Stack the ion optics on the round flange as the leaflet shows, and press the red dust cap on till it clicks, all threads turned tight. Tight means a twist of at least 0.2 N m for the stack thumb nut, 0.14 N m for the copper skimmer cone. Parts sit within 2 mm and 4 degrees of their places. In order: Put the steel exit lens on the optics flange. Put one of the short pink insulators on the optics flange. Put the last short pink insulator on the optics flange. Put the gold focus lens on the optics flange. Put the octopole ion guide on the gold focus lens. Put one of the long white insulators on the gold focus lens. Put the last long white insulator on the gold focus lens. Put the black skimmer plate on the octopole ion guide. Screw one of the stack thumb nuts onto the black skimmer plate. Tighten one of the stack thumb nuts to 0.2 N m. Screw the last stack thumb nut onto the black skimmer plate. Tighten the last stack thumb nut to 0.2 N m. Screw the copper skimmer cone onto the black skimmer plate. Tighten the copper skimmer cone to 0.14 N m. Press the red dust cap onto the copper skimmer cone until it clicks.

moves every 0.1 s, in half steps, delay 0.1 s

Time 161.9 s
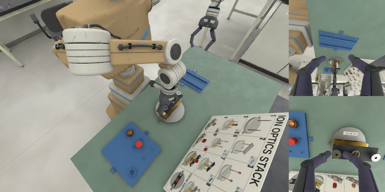C558 R518637320500600500554500584030t500476646i500523646e468545308 L572623407477586455589500455060t500539646i500462646e571558492

R498498500500378500500
R496498501500380500500e501496504
R496496501500380500500e502504498
R496498499500380500500
R498498498500380500500e504504501
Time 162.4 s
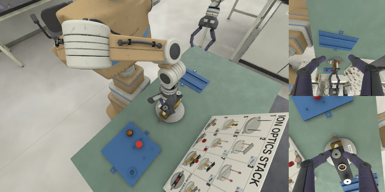C558 R518637320500600500447500585031t500476646i500524646e468543309 L572623407477586455589500455060t500539646i500462646e571558492

R498498500500378500500
R498498500500376500500e502506498
R498496502500376500500
R496498501500378500500e502502500
R496498499500380500500e502504498
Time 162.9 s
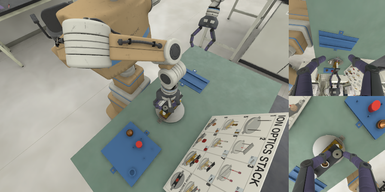C558 R518637320500600500401500489031t500476646i500524646e468543310 L572623407477586455589500455060t500539646i500462646e571558492

R496498499500380500500
R498498500500380500500e504504501
R496498499500380500500
R496498499500380500500e503506497
R496496499500380500500t500505500i500495500
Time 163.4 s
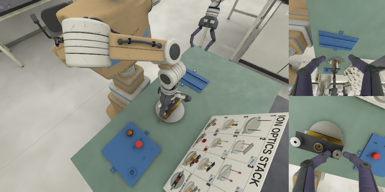C558 R518637320500600500467500406031t500476646i500524646e468543310 L572623407477586455589500455060t500539646i500462646e571558492

R498498500500378500500
R498498500500392500500t500505500
R496498501500474500500t500505500i500495500
R496498501500560500500t500503499i500496499
R496498499500604500500t500507497i500488496
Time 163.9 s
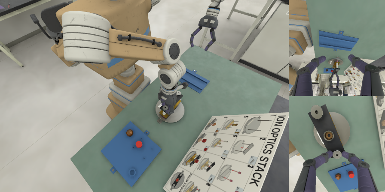C558 R518637320500600500531500405022t500482647i500520647e468541311 L572623407477586455589500455060t500539646i500462646e571558492

R496498499500612500500t500511495i500481492
R496498499500612498500t500512495i500480492
R496496501500610498500t500513495i500480492
R496496501500612500500
R498496502500612500500
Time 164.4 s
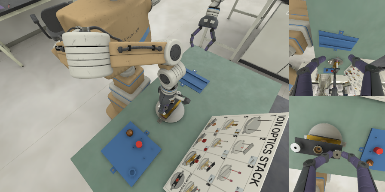C558 R518637320500600500436500423019t500482646i500518646e468546307 L572623407477586455589500455060t500539646i500462646e571558492

R498496502500610500500
R496496501500608500500
R496496501500610500500e504504501
R496496501500612500500e503498505
R496496501500610500500
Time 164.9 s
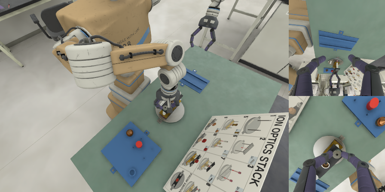C558 R518637320500600500401500516019t500482646i500518646e468550304 L572623407477586455589500455060t500539646i500462646e571558492

R498496502500610500500e503500503
R498496502500612500500
R498496502500610500500e503498505
R498496502500610500500
R498496502500610500500e503496505
